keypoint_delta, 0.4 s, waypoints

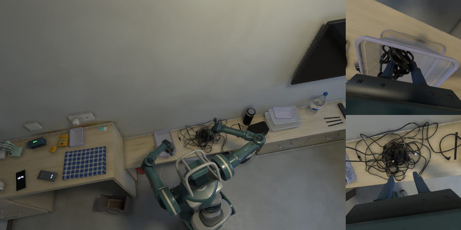R 221 1765 835, -5 97 23, 97 -1 24, 51. L -184 1963 779, -3 99 15, -96 1 -29, 39. Base. Camera 1998, -6 86 50, 100 7 0

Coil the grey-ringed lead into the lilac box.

R500500500 L502511492502499505493499502 B500500500
